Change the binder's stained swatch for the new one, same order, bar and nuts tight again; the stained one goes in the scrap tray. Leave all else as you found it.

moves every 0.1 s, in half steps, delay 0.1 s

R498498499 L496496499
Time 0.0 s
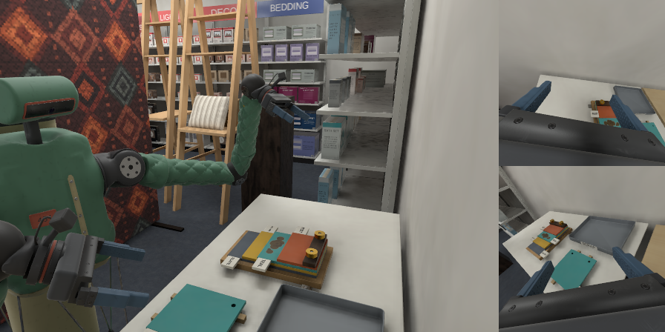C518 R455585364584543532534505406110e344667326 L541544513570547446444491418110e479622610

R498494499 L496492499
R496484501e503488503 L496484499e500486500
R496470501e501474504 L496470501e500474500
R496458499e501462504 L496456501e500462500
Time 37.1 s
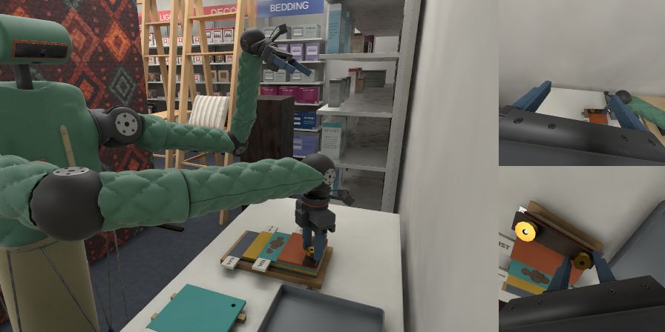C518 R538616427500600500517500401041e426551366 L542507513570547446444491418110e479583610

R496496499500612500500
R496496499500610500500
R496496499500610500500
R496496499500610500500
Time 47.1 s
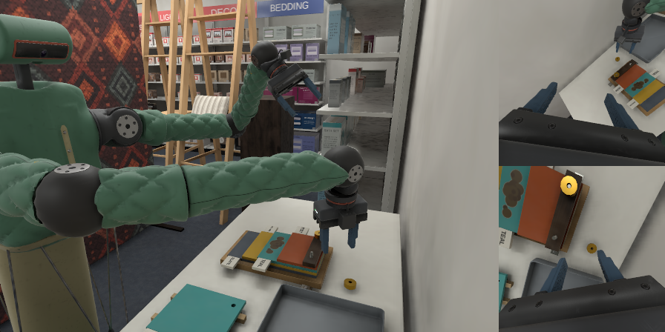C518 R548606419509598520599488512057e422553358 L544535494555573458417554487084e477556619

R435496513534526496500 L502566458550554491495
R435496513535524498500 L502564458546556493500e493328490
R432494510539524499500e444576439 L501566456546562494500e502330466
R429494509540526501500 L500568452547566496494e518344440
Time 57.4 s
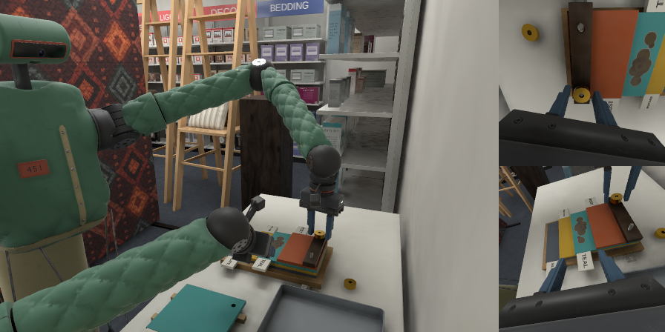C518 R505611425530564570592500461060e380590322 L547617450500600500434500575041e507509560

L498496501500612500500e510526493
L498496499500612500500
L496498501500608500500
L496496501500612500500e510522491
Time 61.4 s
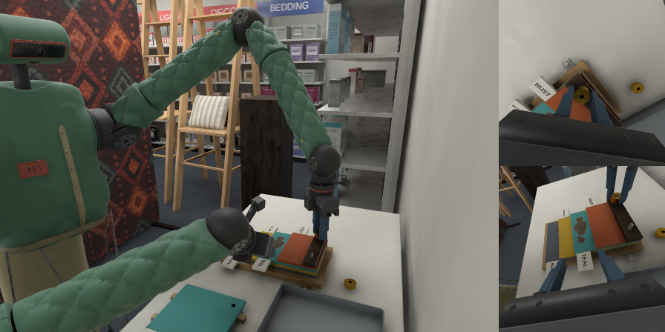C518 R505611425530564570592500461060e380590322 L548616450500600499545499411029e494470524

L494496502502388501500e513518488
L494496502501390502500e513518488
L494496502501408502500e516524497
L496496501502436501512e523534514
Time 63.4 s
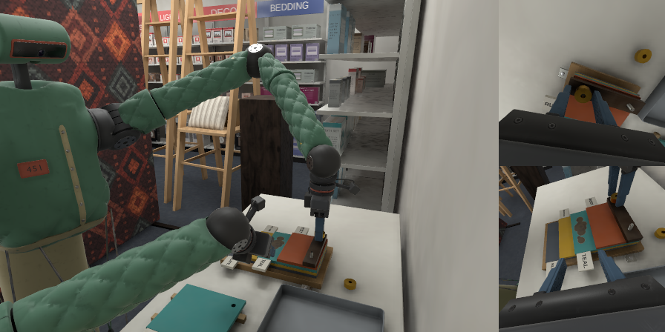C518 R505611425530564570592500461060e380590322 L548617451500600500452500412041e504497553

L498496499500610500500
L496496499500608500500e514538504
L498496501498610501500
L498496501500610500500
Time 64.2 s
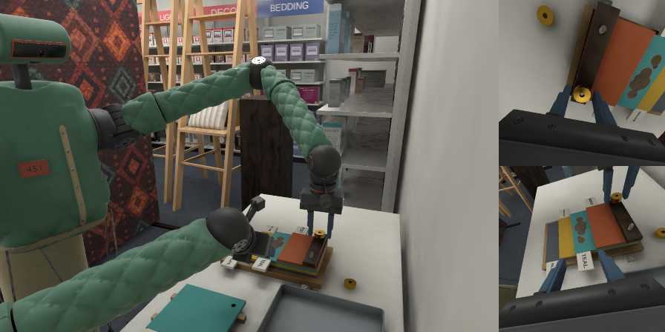C518 R505611425530564570592500461060e380590322 L548617451500600500415500553041e506507559

L496496499500612500500
L496496501500610500500
L498496499500612500500e510522491
L498496499500612500500
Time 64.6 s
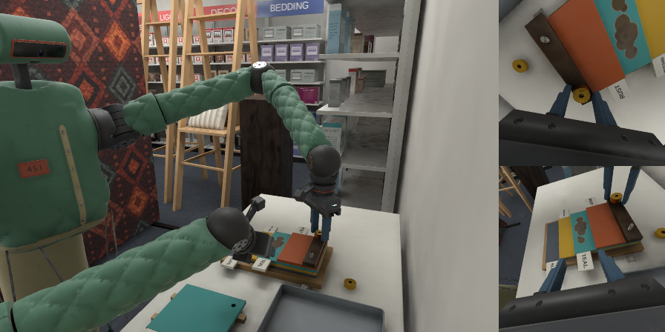C518 R505611425530564570592500461060e380590322 L548617450500600500482500598041e507512561

L496496501500610500500
L496498501500610500500e510524491
L496498499500596500500e508512485
L498496501500570500500e504482472
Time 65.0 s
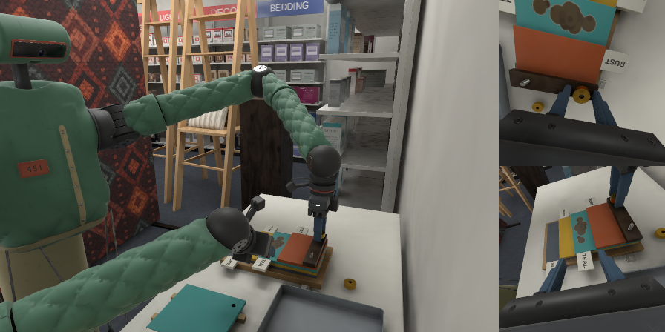C518 R505611425530564570592500461060e380590322 L547617450500600500557500582041e508514562

L498494499500540500500e502470466
hold
L496496501500504500500
hold
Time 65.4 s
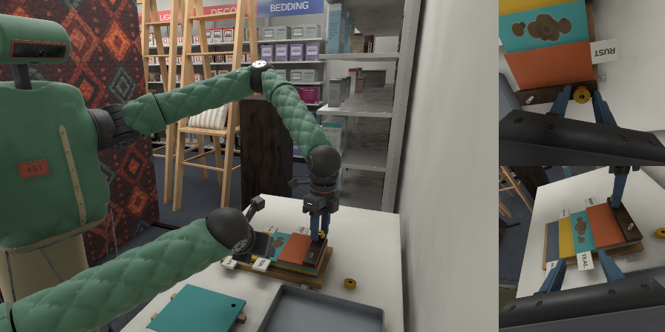C518 R504611425530564570592500461060e380590322 L547617450499600500571500571041e507510560

hold
L498496499502500499460
hold
L496496499499500498500
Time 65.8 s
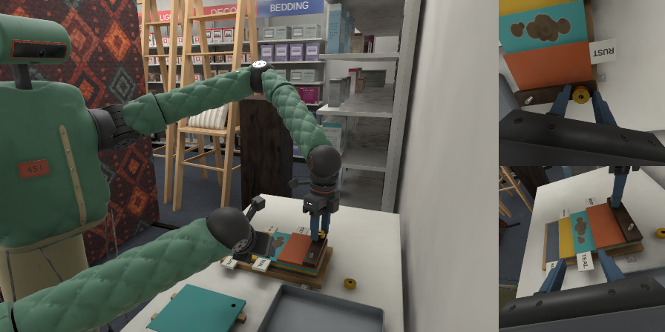C518 R505611425530564570592500461060e380590322 L548617450500600501571500570039e507509559

hold
hold
hold
L496496501500488500500e506488471
L496496501500462500500e502466460
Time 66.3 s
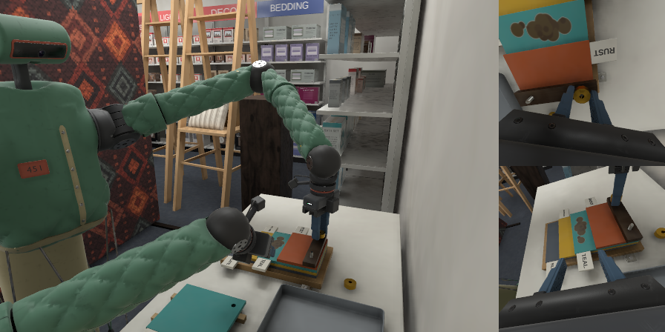C518 R505611425530564570592500461060e380590322 L547617450500600500570500571029e507508559

L496496501500432500500
L498496501500408500500
L499496502500392500500
L499496502500388500500
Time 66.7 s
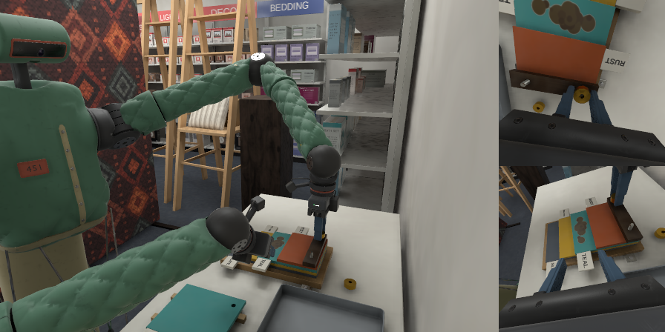C518 R504611425530564570592500461060e380590322 L547617450500600500524500597029e505501555

L499496502500388500500
L499496502500388500500
L499496502500390500500e502484464
L499496502500392500500e505498475
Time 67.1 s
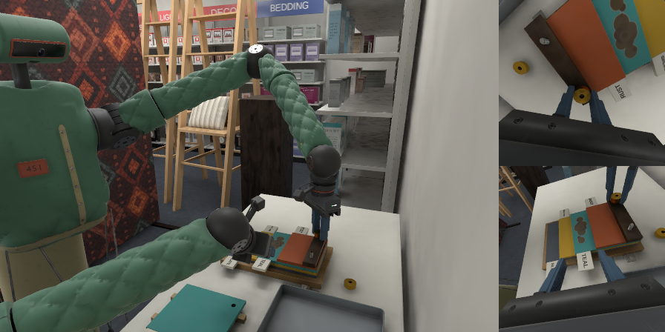C518 R504611425530564570592500461060e380590322 L547617450500600500445500584029e504494550

L499496502500396500500
L499496502500392500500
L499496502500390500500
L499496502502390499500e498478452
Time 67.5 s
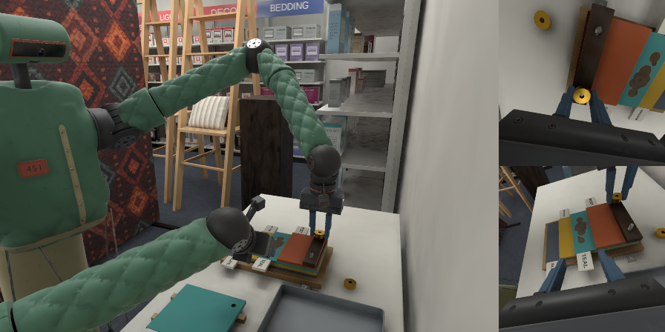C518 R505611425530564570592500461060e380590322 L547617450500600499402500520029e502488546

L497496503502390499500
L497496503502388499500
L497496503502388501500
L497496503501390502500
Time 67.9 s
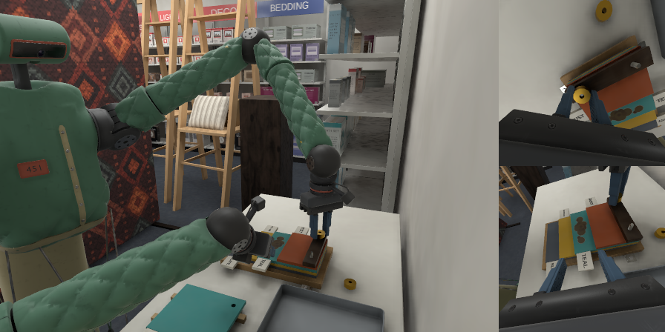C518 R505611425530564570592500461060e380590322 L548616450500600499418500442029e499480537

L497496503500388500500
L497496503502388499500
L497496503502390499500e493482435
L497496503502388499500e503500461
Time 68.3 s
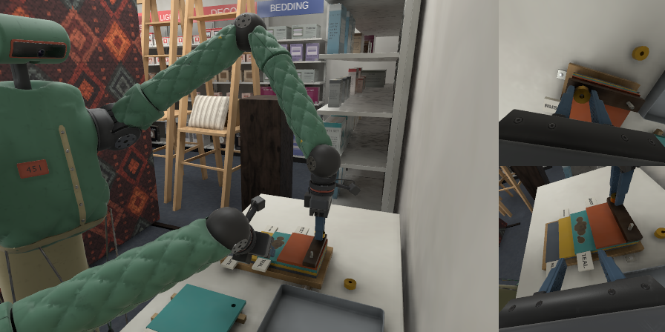C518 R505611425530564570592500461060e380590322 L548616450500600499488499401029e494471525

L497496505501390502500e509512481
L497496505501388502500e512516486
L497496503502390499500e512518486
L497496503502390499500e513518488
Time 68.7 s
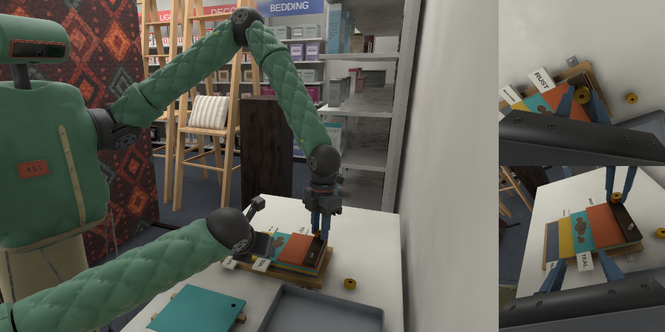C518 R505611425530564570592500461060e380590322 L548616450500600499563499423029e494470524

L496496501502396501500e514522492
L497496503502426501500e520528502
L497496503500454500512e523534514
L497496503500478500500
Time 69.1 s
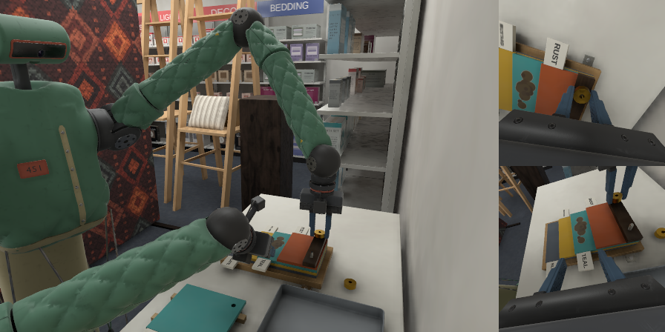C518 R505611425530564570592500461060e380590322 L548616450500600500597499477029e495472527

hold
hold
L496496499501508502500e520532504
L495498497501534502500e535562546
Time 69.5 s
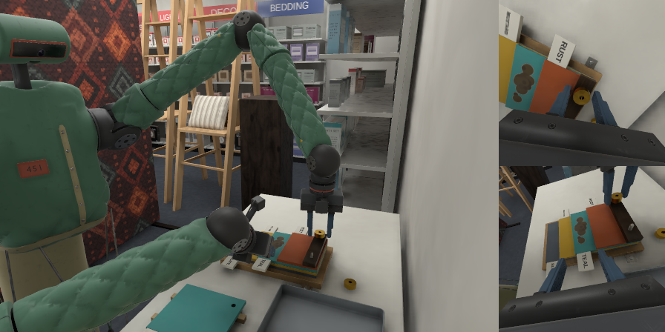C518 R505611426530564570592500461060e380590322 L547616451500600500598500482041e496473529

L498498501500562500500e543586575
L499498504499588498500e538584566
L499496502499602498500
L495496497500610500500
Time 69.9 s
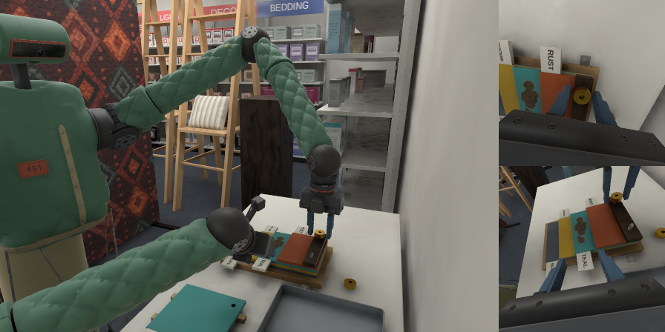C518 R505611426530564570592500461060e380590322 L548617451500600500577500436041e501486544

L494494495500608500500e522552518
L498496499500604500500
L499496502500602500500e514534504
L498496501499604498500
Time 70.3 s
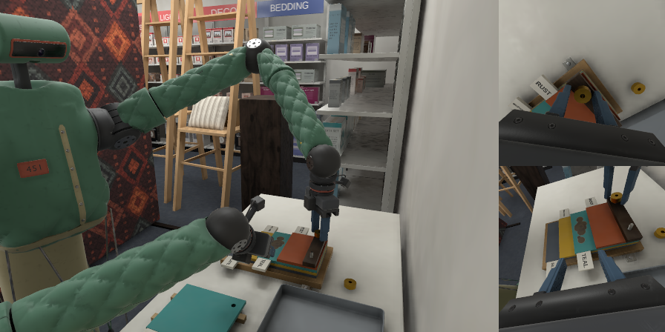C518 R504611425530564570592500461060e380590322 L548616451500600500509500400041e503493550

L496496499499610498500
L496496499500610500500
L498496501500612500500e517544507
L498496501500610500500
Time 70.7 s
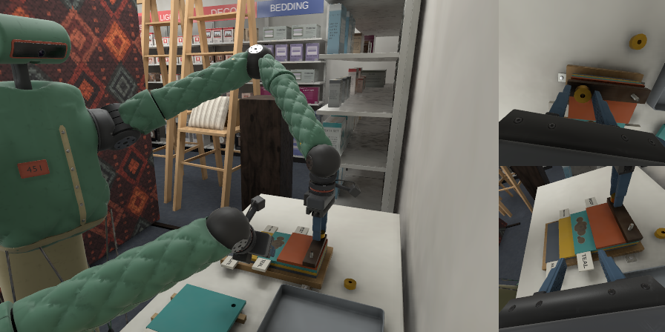C518 R505611425530564570592500461060e380590322 L547616451500600500434500425041e505499554

L498498501500610500500
L498496499500610500500e513534496
L498496499500612500500
L496498499500610500500
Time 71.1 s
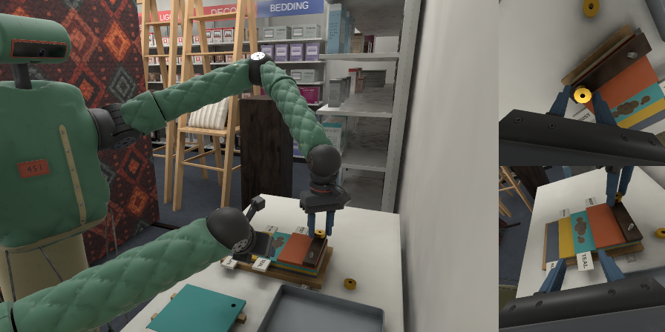C518 R505611425530564570592500461060e380590322 L548616451500600500400500497041e506505557

L496496499500612500500e511530497
L496496499500610500500
L498496501500608500500
L498496501500610500500e510526493
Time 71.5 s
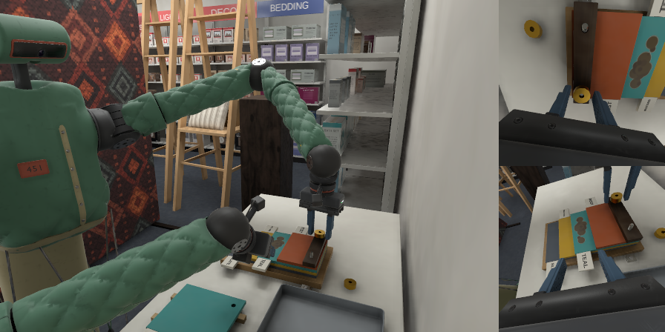C518 R505611425530564570592500461060e380590322 L548616450500600500429500571041e507509560

L496498499500612500500
L496498499500612500500e510526493
L498494499500610500500
L496496501500612500500
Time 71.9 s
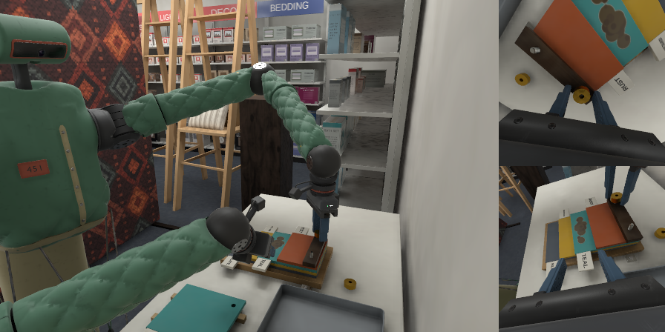C518 R505611425530564570592500461060e380590322 L547616450500600500503500600041e507513561

L496496501500608500500
L496496499500584500500e506498479
L498496499500552500500e504476465
L498494499500526500500
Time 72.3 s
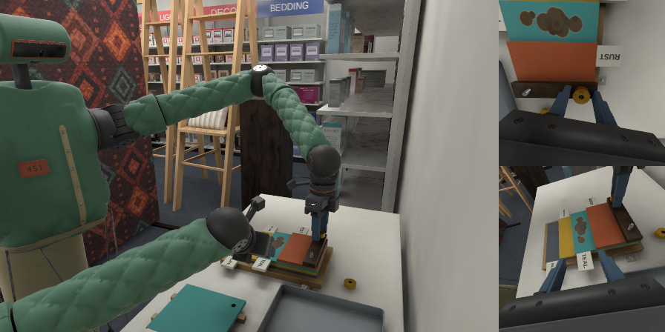C518 R505611425530564570592500461060e380590322 L547617450500600500566500575041e507511560

hold
hold
hold
L498496501500498500460
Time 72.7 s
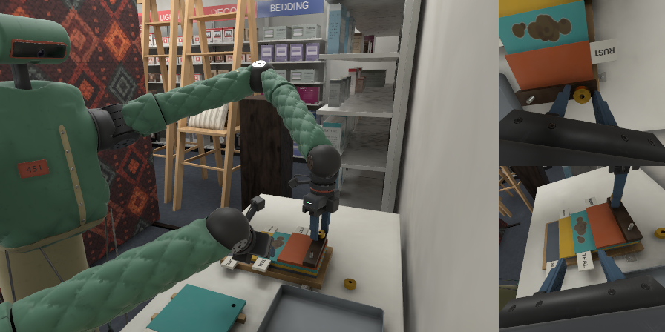C518 R505611425530564570592500461060e380590322 L547616450500600500571500570041e507510560

hold
hold
hold
hold
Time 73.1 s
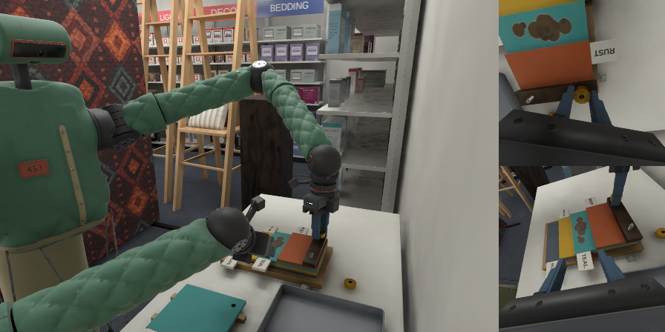C518 R505611425530564570592500461060e380590322 L547616450499600500571501571028e507510560

hold
L498496501501486498500e505482467
L498496501501460498500e501462456
L498496501500430500500
L498496501500408500500
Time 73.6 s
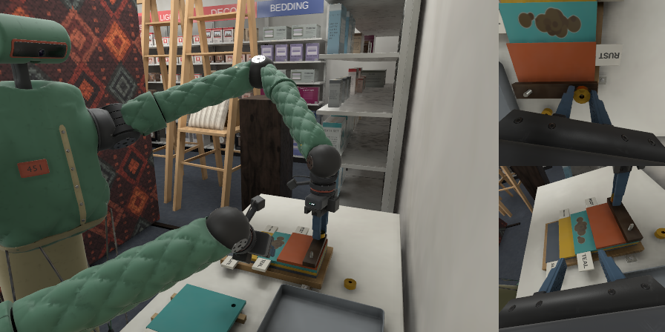C518 R504611425530564570592500461060e380590322 L547616450499600500548500588028e506504557

L498496501502394499500
L498496501502388499500
L498496501500386500500
L499496502502388499500e502480464
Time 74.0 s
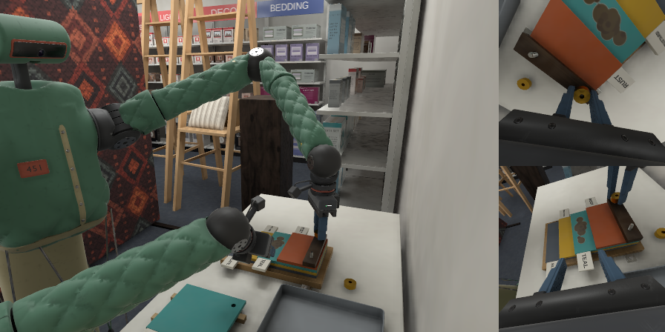C518 R505611425530564570592500461060e380590322 L547616450499600500471500596028e505497552

L499496502502390499500
L499496502502394499500e505494474
L499496502502398499500
L499496502502394499500
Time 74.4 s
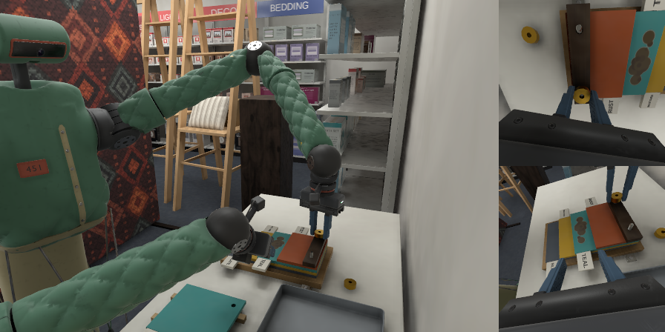C518 R505611425530564570592500461060e380590322 L547616450499600499412500547028e503493549

L499496502502390499500
L499496502502388499500
L497496503502390499500
L497496503502388499500
